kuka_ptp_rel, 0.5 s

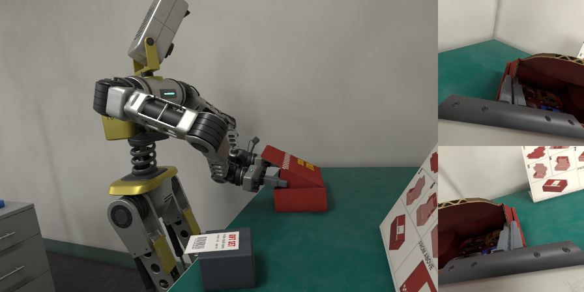R joints 68 7 -127 98 -12 -98 132, 470 -14 94, 98 -1 -21, -3 -100 -9, 2. L joints 36 50 -89 113 -44 -73 114, 466 200 95, 98 5 -21, 7 -99 9, 2. Torso joints 450. Base. Camera 565 -888 379, -31 94 -16, 95 29 -13

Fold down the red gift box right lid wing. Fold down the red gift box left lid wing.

R: PTP_REL {A1 -0.07, A2 -0.06, A3 -0.09, A4 -0.19, A5 -0.21, A6 -0.15, A7 0.04}
R: GRIP(22.0)
L: PTP_REL {A1 0.06, A2 0.05, A3 0.02, A4 0.09, A5 0.17, A6 0.06, A7 -0.08}
L: GRIP(22.1)
